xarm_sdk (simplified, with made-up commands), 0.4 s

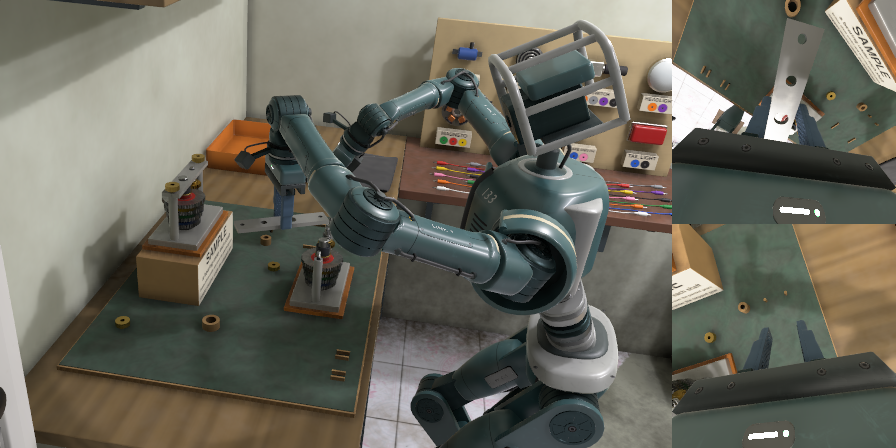R 524 -199 158, 56 0 -83, 1 -100 1, 36. L 495 169 234, 0 0 -100, 59 -81 0, 36. Base. Camera 134 1255 825, 20 -86 -46, -96 -27 8
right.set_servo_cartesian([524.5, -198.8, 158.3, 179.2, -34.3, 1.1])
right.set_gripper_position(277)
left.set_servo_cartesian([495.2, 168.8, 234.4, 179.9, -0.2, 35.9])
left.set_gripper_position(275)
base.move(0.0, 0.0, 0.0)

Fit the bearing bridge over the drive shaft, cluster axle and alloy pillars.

right.set_servo_cartesian([524.5, -198.9, 158.3, 179.2, -34.3, 1.1])
left.set_servo_cartesian([484.5, 150.8, 263.2, 179.9, -0.3, 17.7])
left.set_gripper_position(0)
base.move(0.1, -0.1, 0.0)
